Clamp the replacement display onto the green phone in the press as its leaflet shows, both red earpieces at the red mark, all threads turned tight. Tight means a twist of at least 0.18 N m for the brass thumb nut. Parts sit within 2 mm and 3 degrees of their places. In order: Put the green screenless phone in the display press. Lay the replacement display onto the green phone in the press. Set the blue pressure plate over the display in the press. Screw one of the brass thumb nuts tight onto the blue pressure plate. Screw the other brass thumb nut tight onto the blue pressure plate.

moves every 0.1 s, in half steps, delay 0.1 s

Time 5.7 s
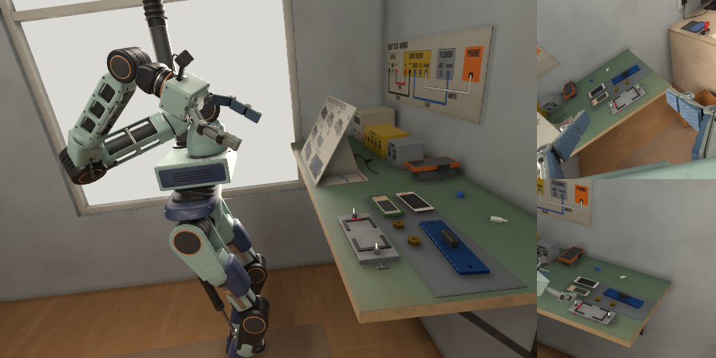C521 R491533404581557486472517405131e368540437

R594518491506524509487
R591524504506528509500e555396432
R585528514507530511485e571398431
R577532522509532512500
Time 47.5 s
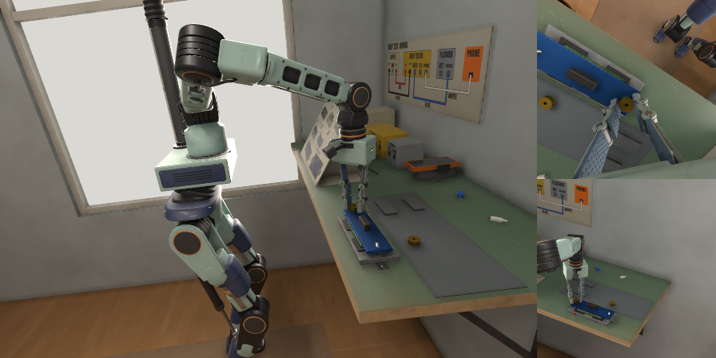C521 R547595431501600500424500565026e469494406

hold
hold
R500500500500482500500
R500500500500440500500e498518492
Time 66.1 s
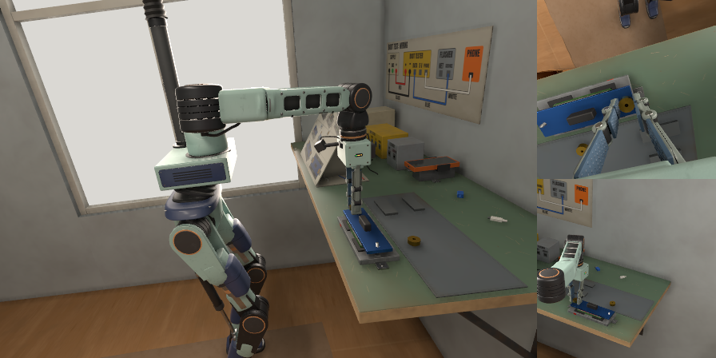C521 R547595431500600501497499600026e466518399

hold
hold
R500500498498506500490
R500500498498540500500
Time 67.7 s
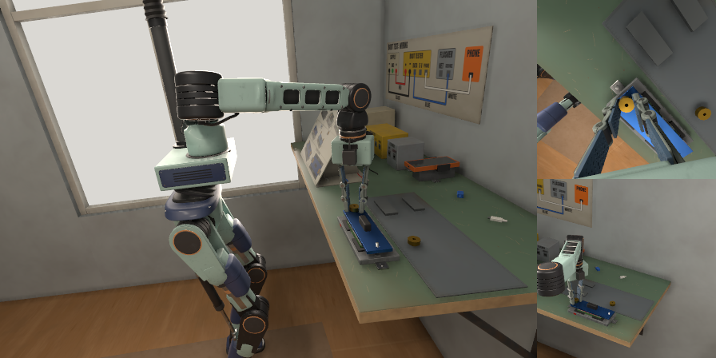C521 R547595431501600500581499441025e466512400

R499500496500602502500e500488502
R499502496500604502500
R499502496500602502500e500488502
R499502496500602500500e500492502
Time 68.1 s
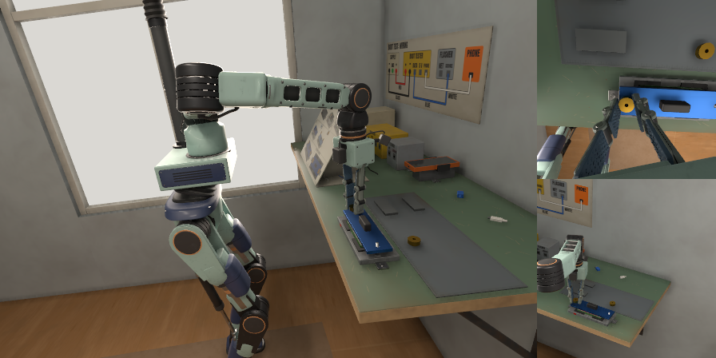C521 R547595431500600500517500402025e467509401

R499502496500604500500
R499502496500602500500e498486502
R499502496502602500500
R499502496502602500500e498488502
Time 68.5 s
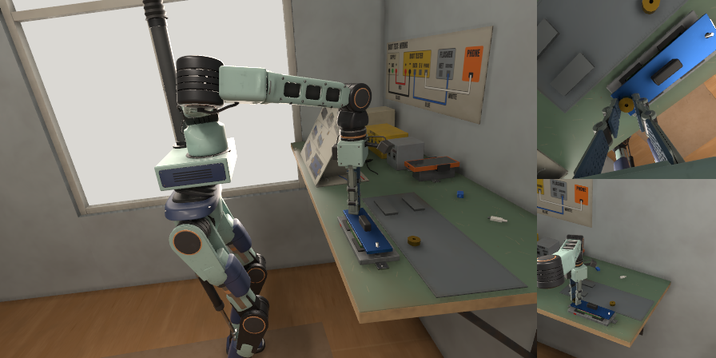C521 R547595431500600500443500418025e467505401

R499502496500600500500
R500502498500592500500e501486504
R500502498500578500500
R500502498500560500500
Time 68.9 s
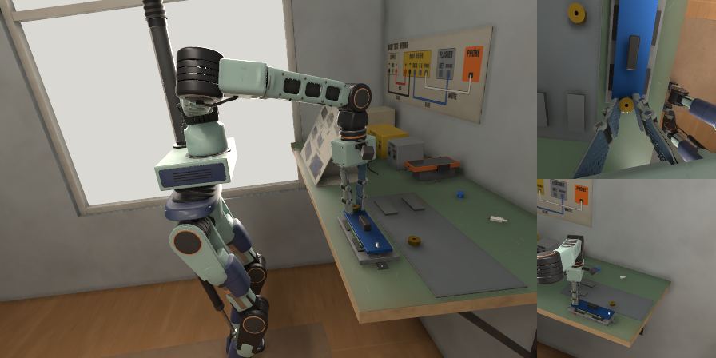C521 R547595431500600500404500471025e468502402

R500502498500546500500
R500502498500528500500
Re500506498
hold
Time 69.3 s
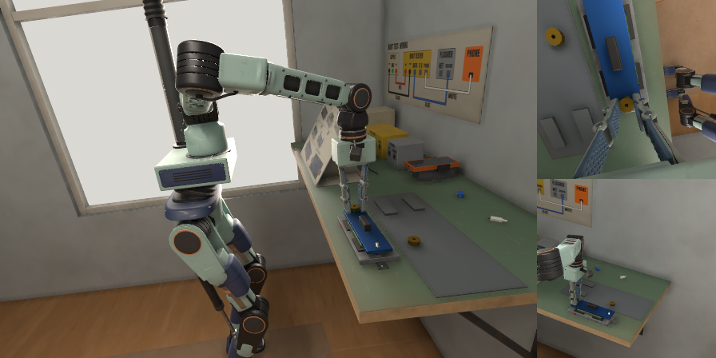C521 R547595431500600500400500491025e468501403

hold
R500502498500504500513
hold
hold
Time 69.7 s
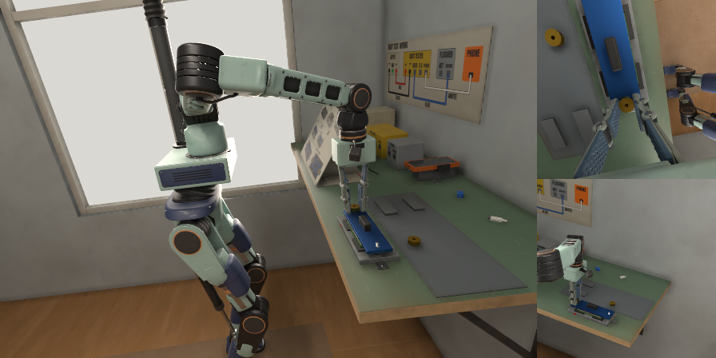C521 R547595431500600500400500493032e468501403

hold
R500498500
R502480498500494500500
R506458492500484500503
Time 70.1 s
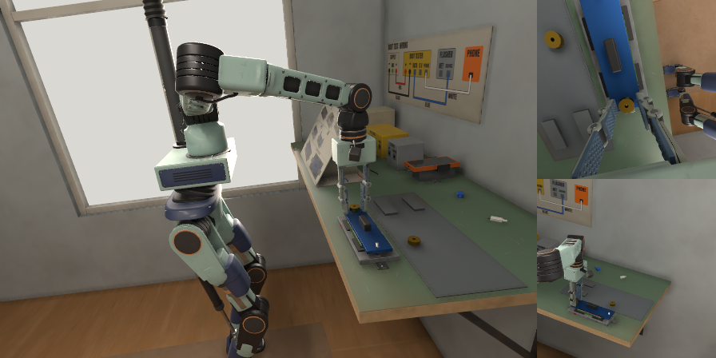C521 R547594430500600500400500491038e467500403

R526456468500454500500
R545468445500422500505e516522498
R552486437500404502500e524538497
R550496440500394500503e531534501
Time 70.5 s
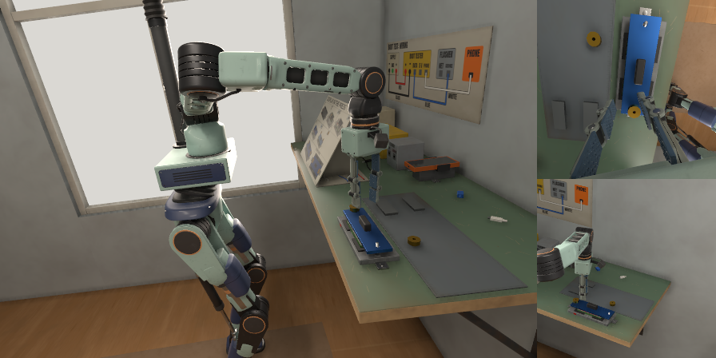C521 R555587420500600500418500443043e470504403

R547500444500392498500e531532503
R545500445498392498500e532532505
R547502442498390498500
R550506440498392498500
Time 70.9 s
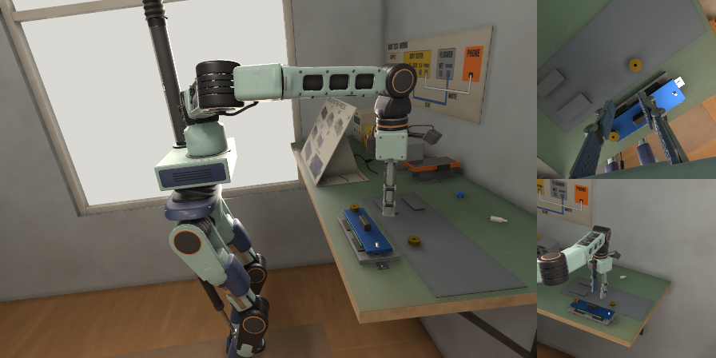C521 R565587408499600501486501401046e478510404

R545524445498408498500
R535546455498428498500
R521550475498458498500
R508540492498482498500
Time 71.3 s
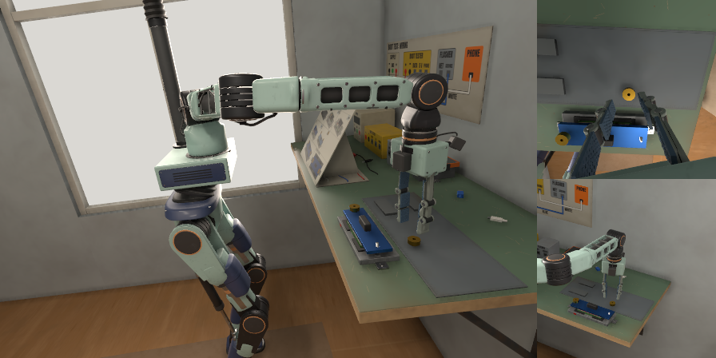C521 R573594398499600501540501408046e486517407

R502522498
R500508500
hold
hold
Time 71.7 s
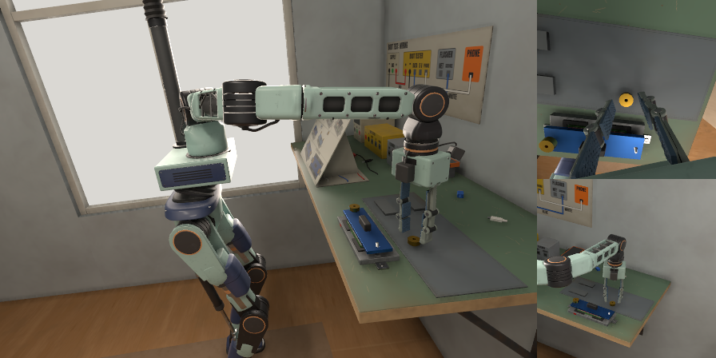C521 R573597398500600500542500409046e486519407

R498510500
R496520501
R498524498e495518497
R500520498
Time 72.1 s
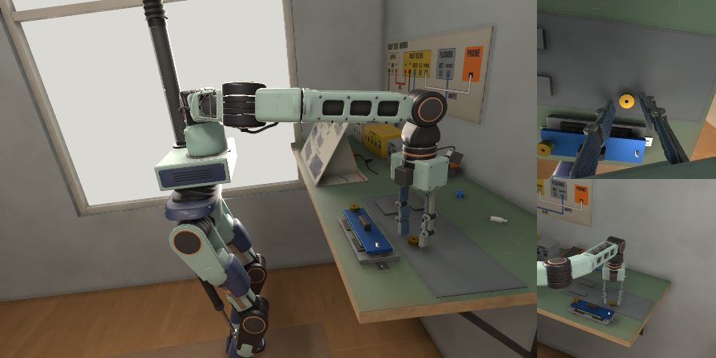C521 R573601398500600499542500409046e486521407

R500512500
hold
hold
R500500500502500500471
hold
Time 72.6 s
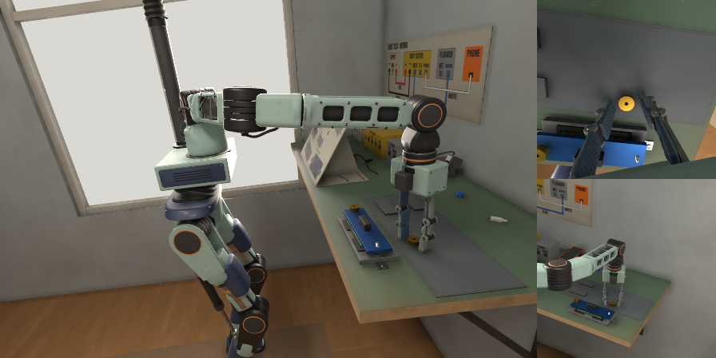C521 R573602398500600500542500409046e486522407

hold
hold
hold
hold
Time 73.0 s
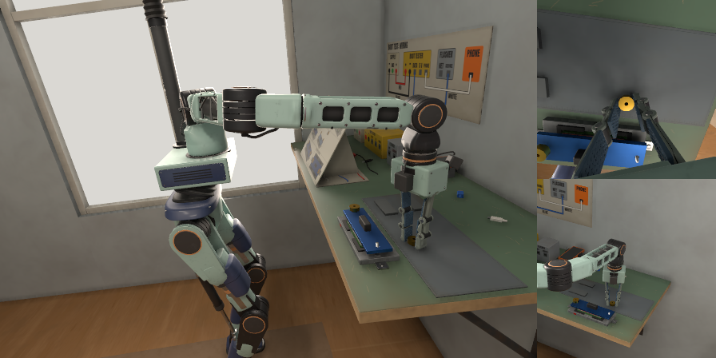C521 R573602398500600500542500409026e486522407

hold
hold
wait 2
R500478500
R498458498500492500500
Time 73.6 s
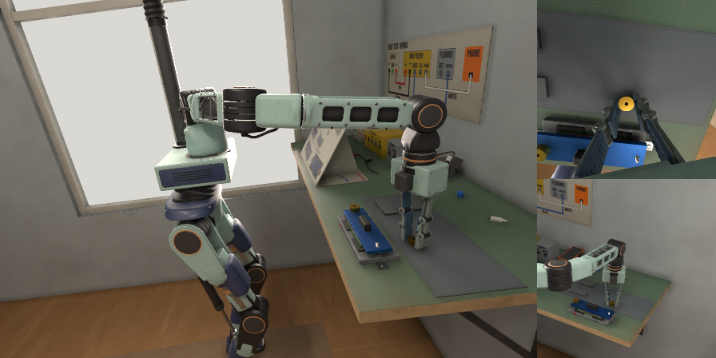C521 R573602398500600500542500409026e486521407

R488444494500462500500
R478444493500432500500
R467458489500414500500e468486485
R460480484500406500500
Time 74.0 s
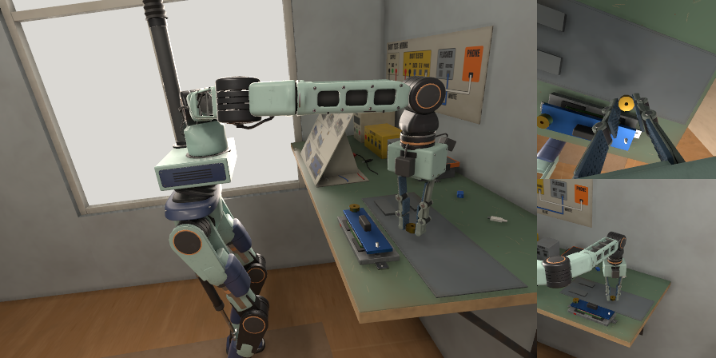C521 R569590397500600500571500430026e480516404

R457494483500406500500
R457498483500406502500
R455498481500412502500e458506485
R453500482500422500500e455510483
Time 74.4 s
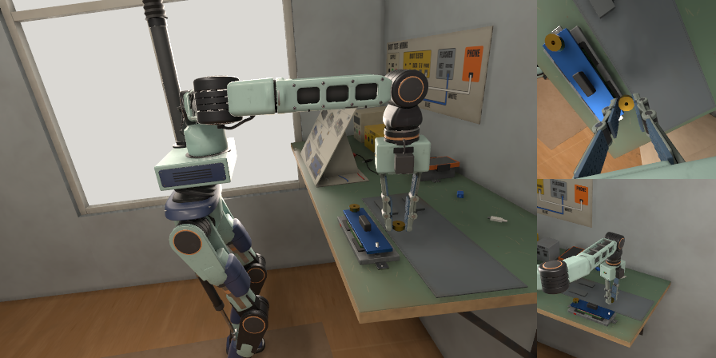C521 R559589393500600500600500495026e471516401

R455504483500446500500
R462508486500470502500
R473514490500486502500
R485516495
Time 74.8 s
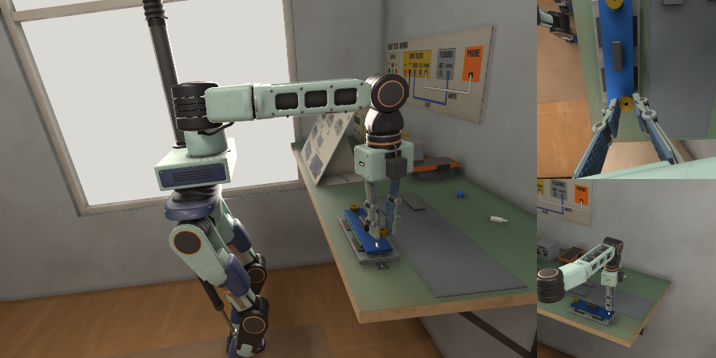C521 R550590390500600500595500530026e462517398

R494510499
hold
R500500498
hold
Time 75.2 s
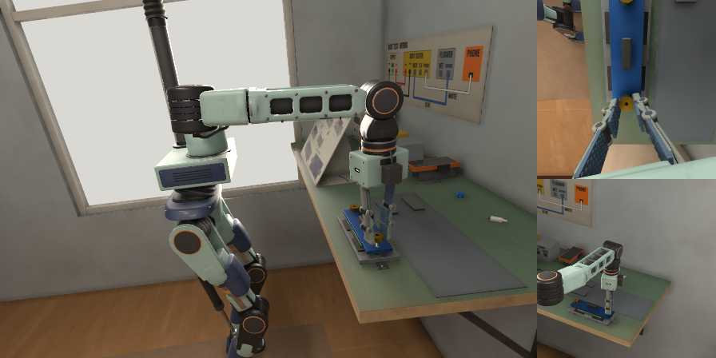C521 R549592389500600500595500530026e462517398

hold
R500500498
R499502496
hold
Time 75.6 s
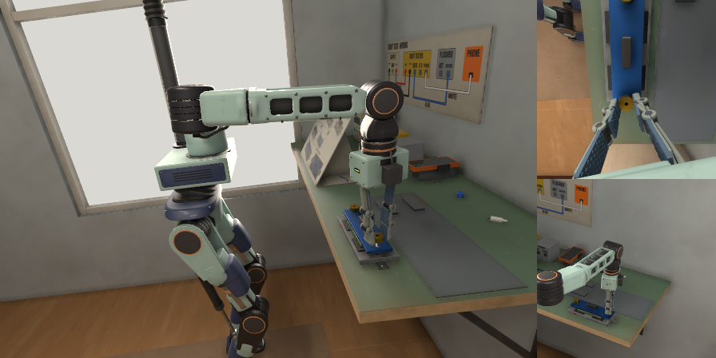C521 R549592389500600500595500530026e462518398

R500504500
R500504500
R500504500
R500504500
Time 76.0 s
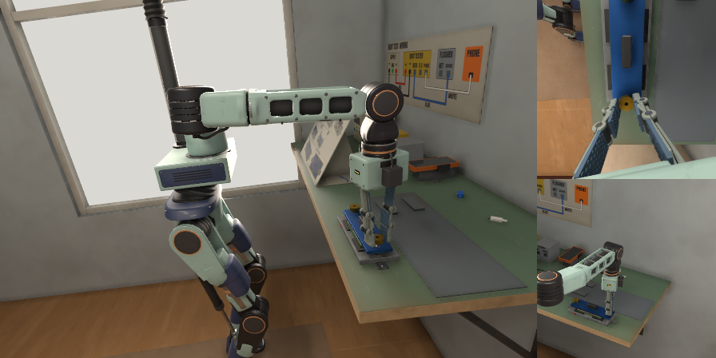C521 R549593389500600500595500530026e462518398

R500506500
R500506500
R498504498
R498504498
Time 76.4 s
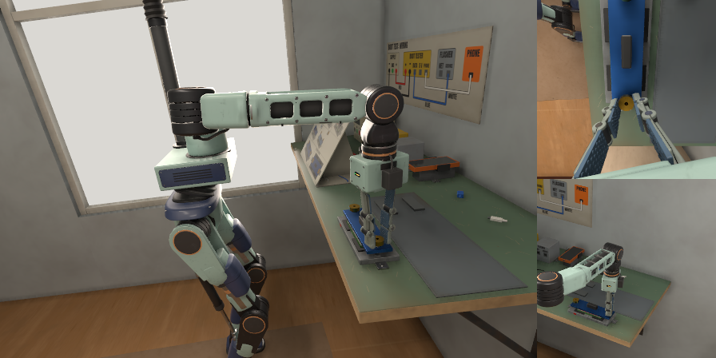C521 R549594389500600500595500530025e462518398

R498506498
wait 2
R498506498500546500500
R498506498500592500500e502500500
R500506498500608500500
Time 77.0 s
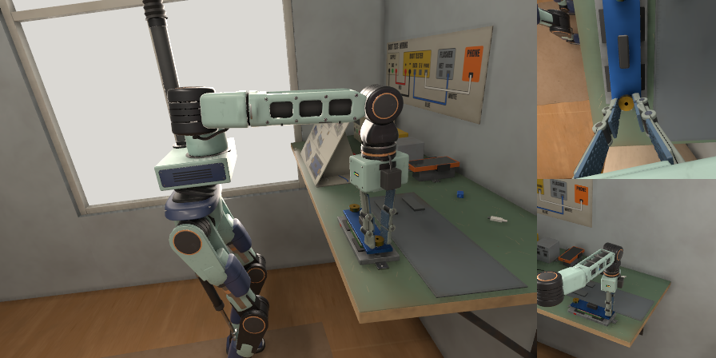C521 R549594389500600500600500506025e462518398

R500506498500610500500
R500506498500612500500e500498500
R500506498500612500500
R500506498500610500500
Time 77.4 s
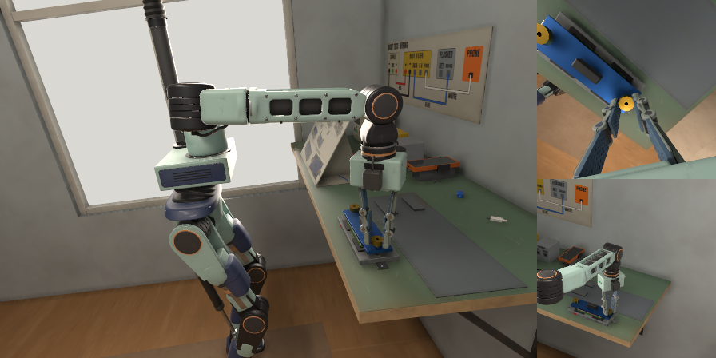C521 R549594389500600500572500430025e462516398

R502506498500610500500e502492502
R502506498500612500500
R502506498500610500500e498498500
R502506498500610500500
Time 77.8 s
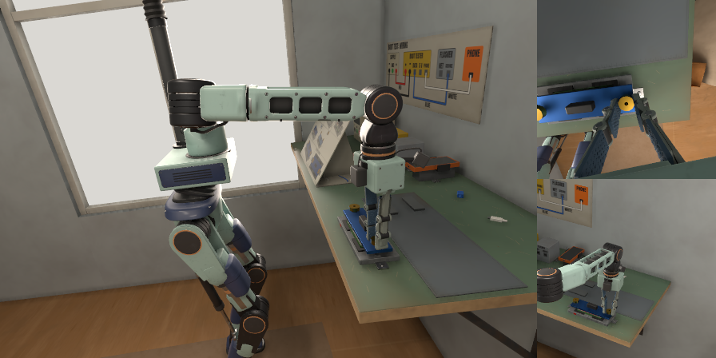C521 R549594389500600500497500400025e462514398

R501506496500612500500
R501506496500612500500e502492502
R501506496500610500500
R501506496500612500500
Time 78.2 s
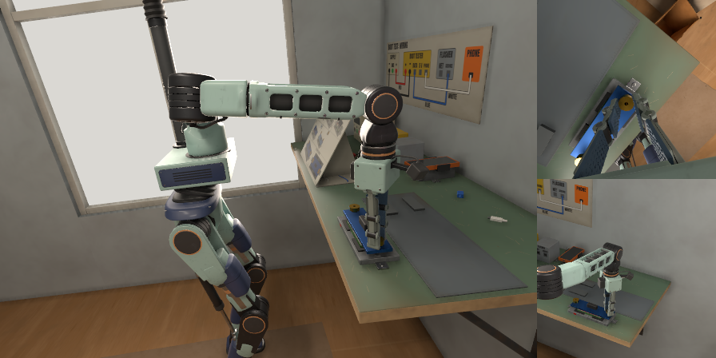C521 R549594389500600500424500435025e463512399

R501506496500612500500e500492502
R501506494500612500500
R499506494500612500500
R499506494498612500500e498490502
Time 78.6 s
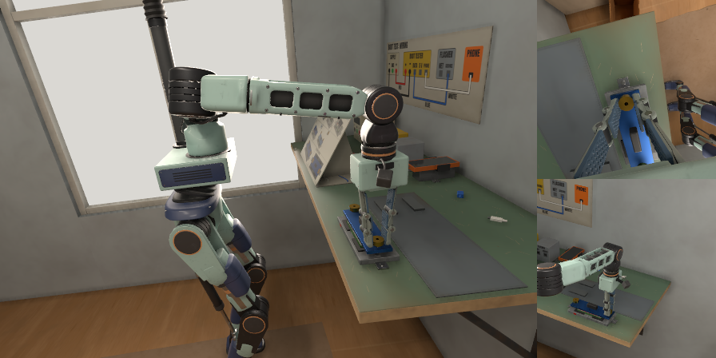C521 R549594389500600500401500513025e463509400

R499508494498612500500
R499508494500610500500
R497508495500602500500e503486503
R497508495498564500500e502494502
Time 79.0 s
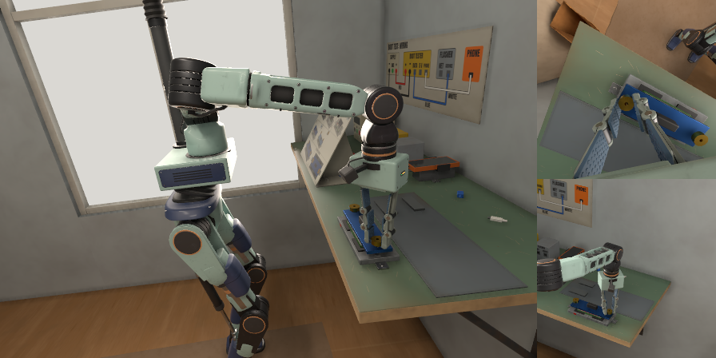C521 R549594389500600500443500582025e464506400

R497508495498524502500
hold
hold
R500500498500500500500
hold
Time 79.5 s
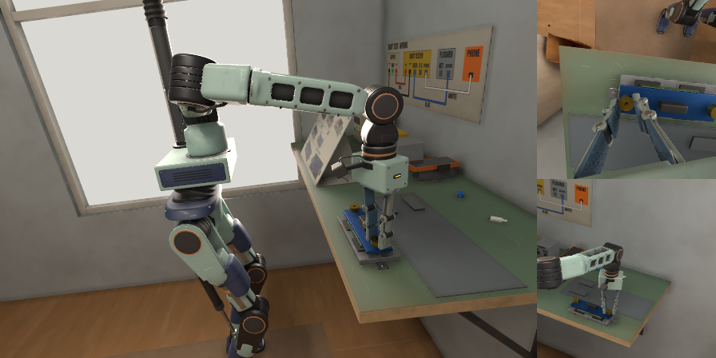C521 R549594389500600500459500591025e464505401

hold
hold
R500500500
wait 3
R500500500500500500510
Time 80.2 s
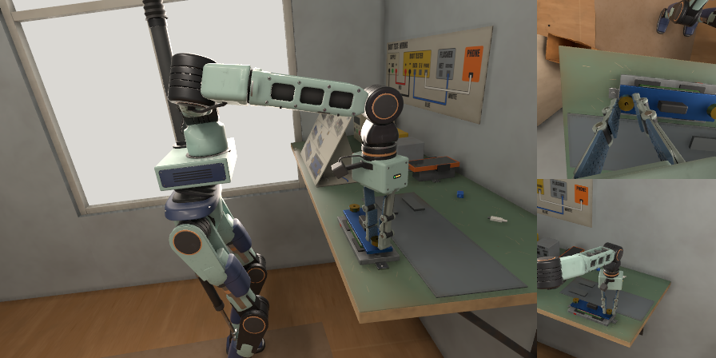C521 R549594389500600500459500591025e464505401

hold
hold
hold
hold
R500502498500472500500
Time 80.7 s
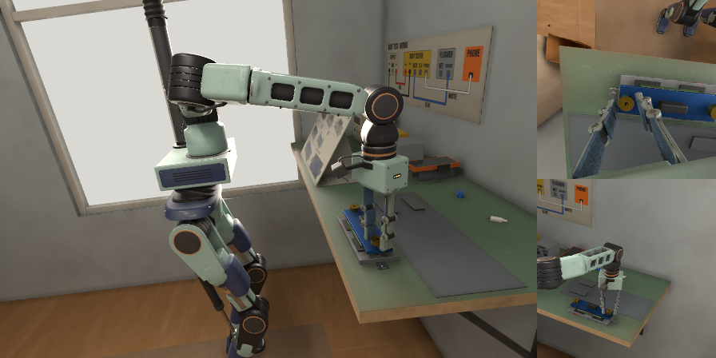C521 R549594389500600500459500591035e464505401

R497506497500428500500
R497506497500398500500e497518495
R500502500500392500500
R500500500500390500500e495520495
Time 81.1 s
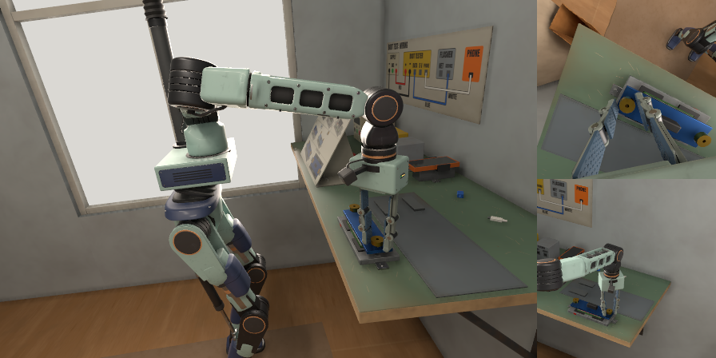C521 R549595389500600500416500555035e464508400

R500500500498390500500
R500502500498392500500
R500500502500390500500e497516497
R500500500500390500500
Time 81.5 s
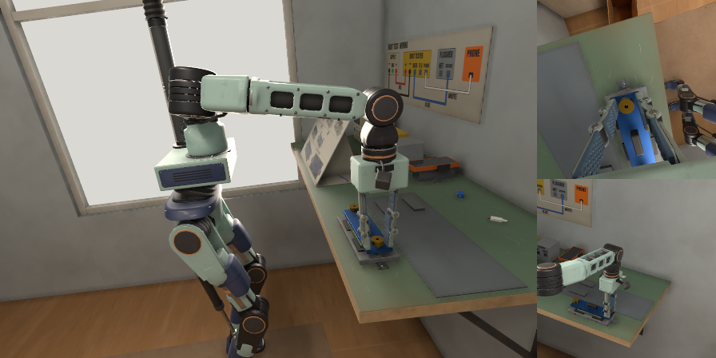C521 R549595389500600499403500474035e463512399

R500500498500392500500
R500500502500390500500e500512498
R500500502500392500500
R500500500500390500500
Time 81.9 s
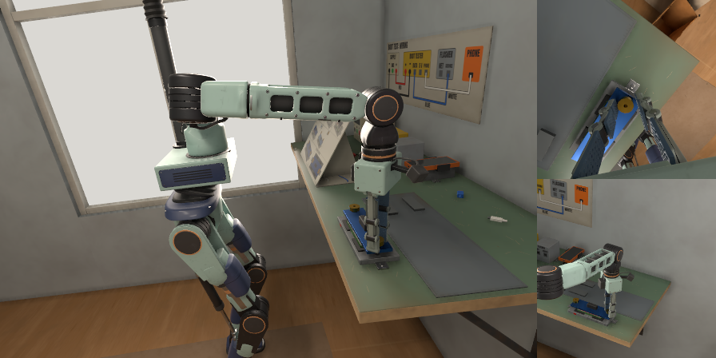C521 R549595389500600500455500411035e462514399

R500500498500392500500e495514497
R500500498500392500500
R500502500500390500500
R500500500500390500500e502510500
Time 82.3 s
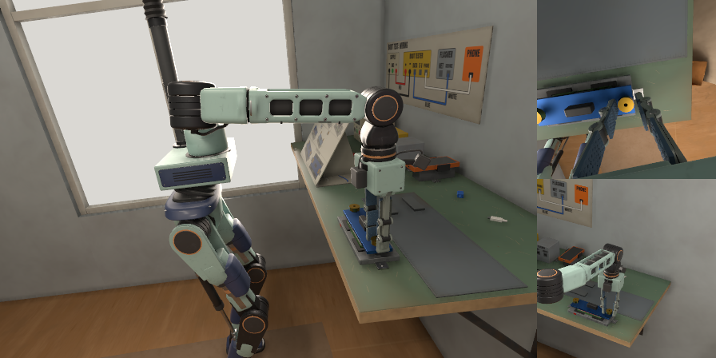C521 R549595389500600500536500407035e462516398

R500500500500392500500
R500500500500390500500
R500500500500390500500e498510498
R500500500500392500500
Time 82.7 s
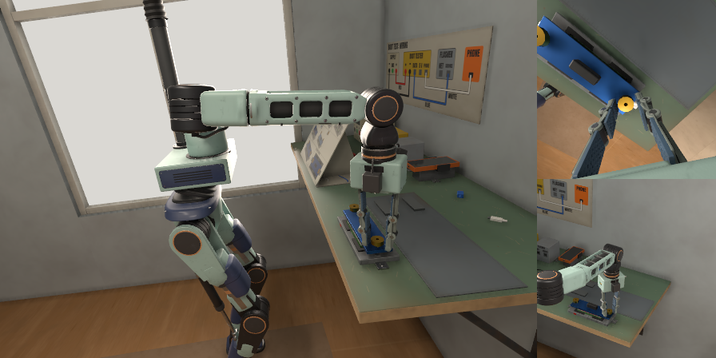C521 R549595389500600500593500464035e462518398

R500500500500390500500
R500500500500390500500e502508500
R500500500500392500500
R500500500500392500500
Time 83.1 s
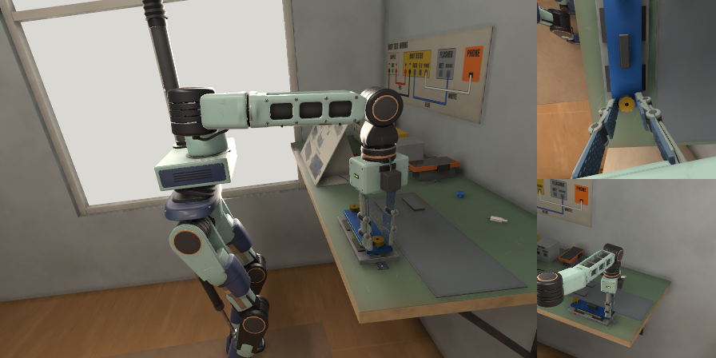C521 R549595389500600500589500545035e462519398

R500500500500392500500e502506500
R500500500500418500500
R500502500500464500500
hold
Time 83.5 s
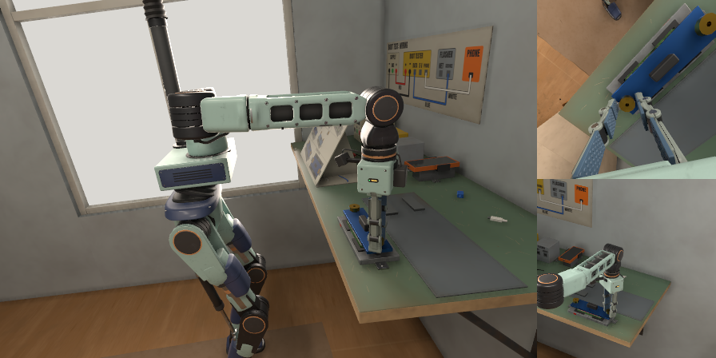C521 R549595389500600500542500591035e462520398

R500500500
R500500500498500500486
hold
hold
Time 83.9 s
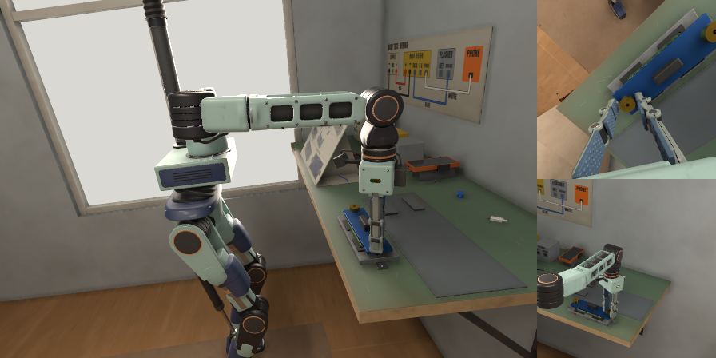C521 R549595389500600500541500591029e462520398

hold
hold
R499500496500530500495
R499500496500576500500e500500500
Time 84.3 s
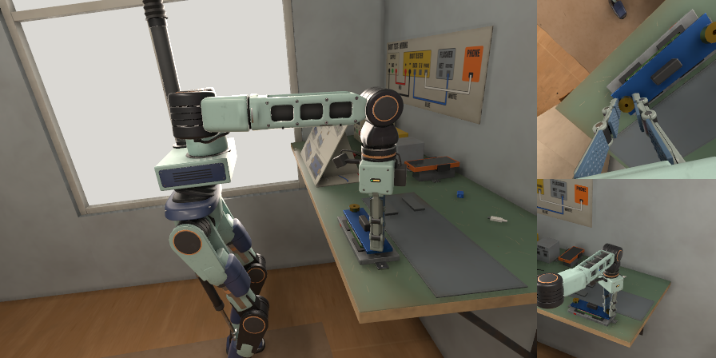C521 R549595389500600500543500590025e462520398

R499500496500602500500
R500500498500610500500e498496500
R500500498500612500500
R500500498500612500500e498496500
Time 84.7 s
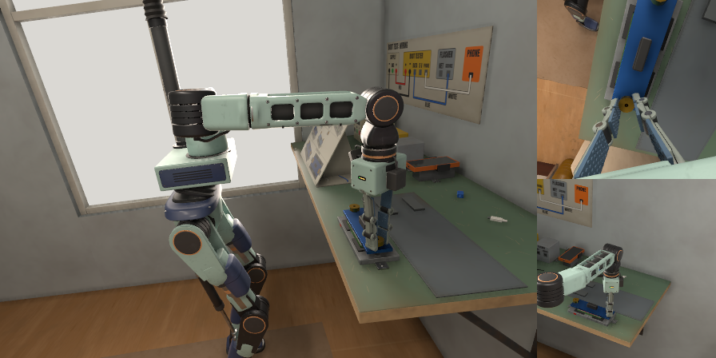C521 R549595389500600500593500536025e462519398

R500500498500612500500
R499500496500610500500
R500500498500608500500e498494500
R500500498500610500500
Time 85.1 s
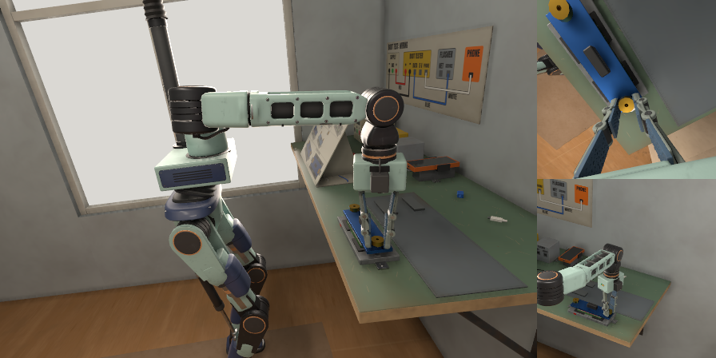C521 R549595389500600500589500454025e462517398

R500500498500610500500e498494500
R500500498500610500500
R500500498500610500500e498494500
R500500498500608500500
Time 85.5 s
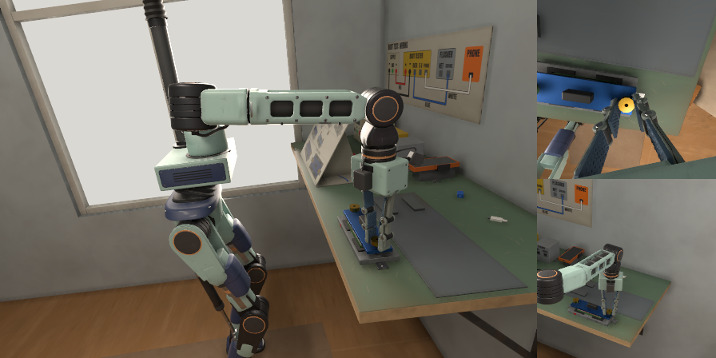C521 R549595389500600500526500403025e462516398

R499500496500610500500
R499500496500610500500e502490502
R499500496500612500500
R499500496500610500500e502492502
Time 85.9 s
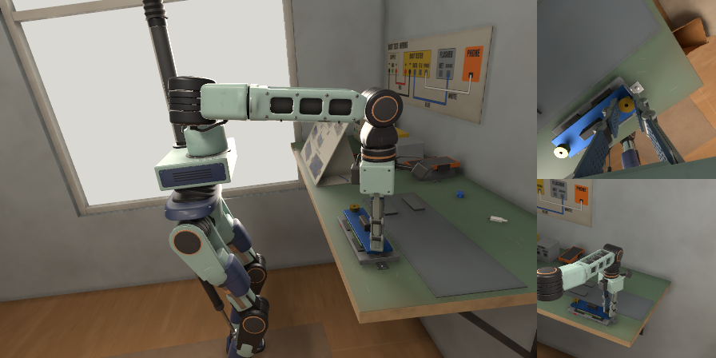C521 R549595389500600500446500416025e462513399

R499500496500610500500
R499500496500610500500e502490502
R499500496500610500500
R499500496500610500500
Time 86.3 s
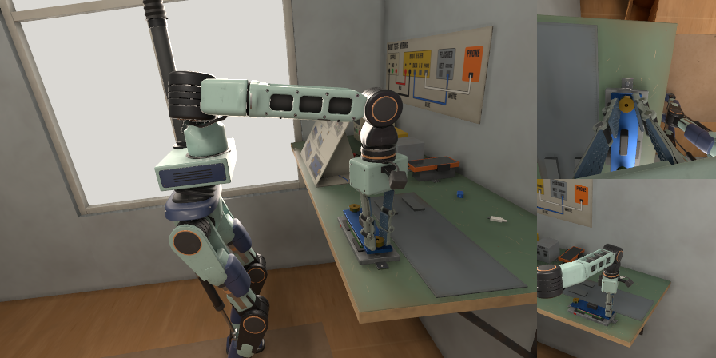C521 R549595389500600500401500485025e463511399

R499500496500610502500e503488503
R499500496498610502500
R499500496498610502500e505486505
R499500496500608500500
